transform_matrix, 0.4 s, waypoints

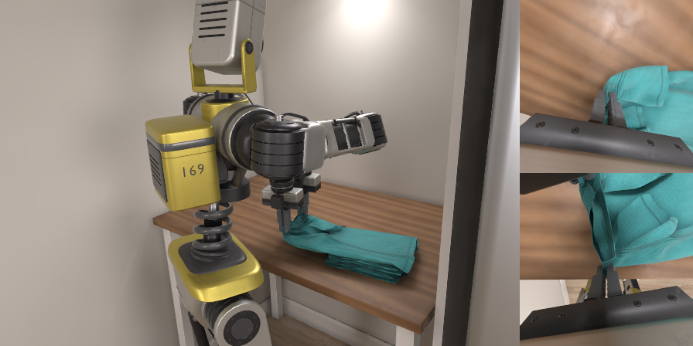R 242 141 888, 2 0 -100, 59 -81 1, 5. L 350 220 889, 0 -1 -100, 59 -81 1, 7. Base. Camera -268 -852 1424, 39 87 -31, 90 -42 -6
right matrix: 0.809 0.588 0.018 0.242 0.588 -0.809 0.001 0.141 0.015 0.010 -1.000 0.888; gripper: 0.005
left matrix: 0.808 0.589 0.002 0.350 0.589 -0.808 -0.006 0.220 -0.002 0.006 -1.000 0.889; gripper: 0.007
base: 0.000 0.000 0.000

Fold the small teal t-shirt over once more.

right matrix: 0.809 0.587 0.017 0.240 0.587 -0.809 0.005 0.145 0.017 0.006 -1.000 0.880; gripper: 0.000
left matrix: 0.808 0.589 0.001 0.348 0.589 -0.808 -0.001 0.223 0.001 0.001 -1.000 0.879
